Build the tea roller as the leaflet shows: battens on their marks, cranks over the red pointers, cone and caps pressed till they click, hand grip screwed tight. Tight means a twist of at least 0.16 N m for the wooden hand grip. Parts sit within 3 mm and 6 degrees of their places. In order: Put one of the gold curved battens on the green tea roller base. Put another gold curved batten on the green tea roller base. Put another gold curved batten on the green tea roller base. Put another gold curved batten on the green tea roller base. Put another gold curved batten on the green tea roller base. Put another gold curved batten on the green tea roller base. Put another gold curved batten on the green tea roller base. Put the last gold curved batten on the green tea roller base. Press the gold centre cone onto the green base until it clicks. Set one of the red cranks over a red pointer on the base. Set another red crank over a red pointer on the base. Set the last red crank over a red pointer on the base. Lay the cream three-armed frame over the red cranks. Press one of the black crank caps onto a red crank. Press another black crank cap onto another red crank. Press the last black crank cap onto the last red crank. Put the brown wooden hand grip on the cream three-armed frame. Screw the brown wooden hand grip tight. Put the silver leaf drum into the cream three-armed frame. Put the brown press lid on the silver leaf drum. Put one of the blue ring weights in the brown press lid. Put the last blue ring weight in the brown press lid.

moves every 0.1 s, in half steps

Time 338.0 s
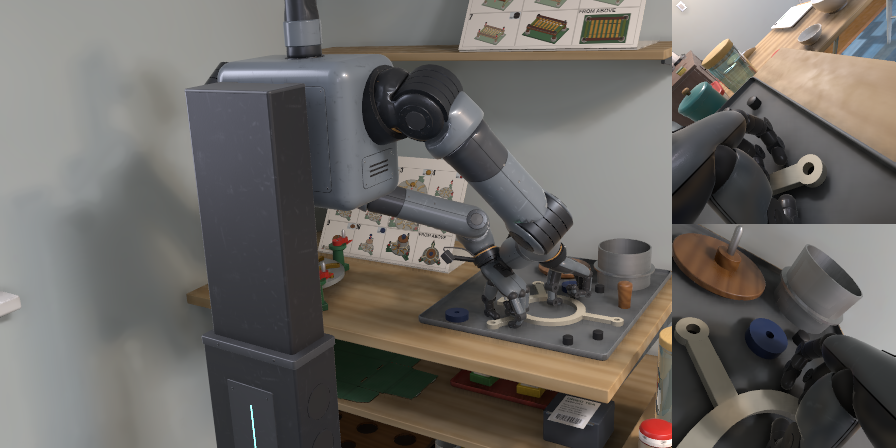C517 R622686668501600500592499539017t517523607i526570609m506544575r487540567e580608574 L580686646500600500435500576017t517477607i526431609m506456575r487460567e487602667

R500502500501500502500
R500502500507500505500 L498504501495500507500e518486500
R500504500514500506500 L499504503490500512500i500499501
R502502499512500505500 L501504502493500508500t501500501e525482492
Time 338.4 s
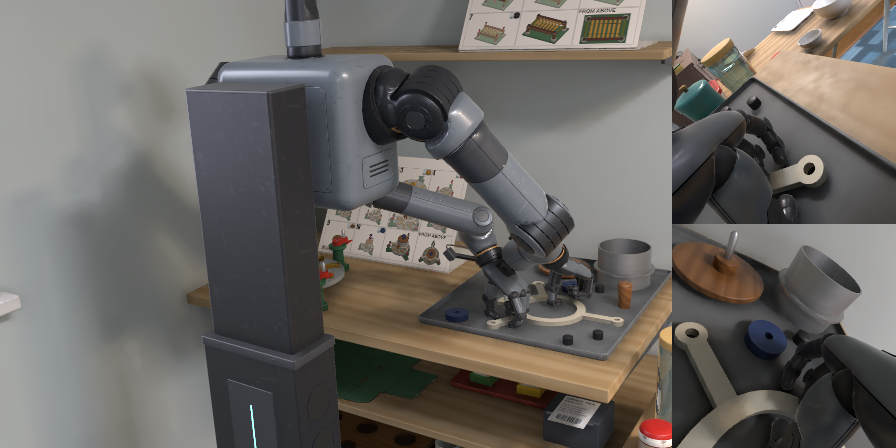C517 R622686669498600507592499539017t517523607i526570609m506544575r487540567e580608572 L580687646494600495435500576017t517477607i526431609m506456575r487460567e490600666

L498504501497500504500
R500502500
Rt500503500i500497500 Lt501497501i500502501
Rt500505500i500495500 Lt500495500i499505500
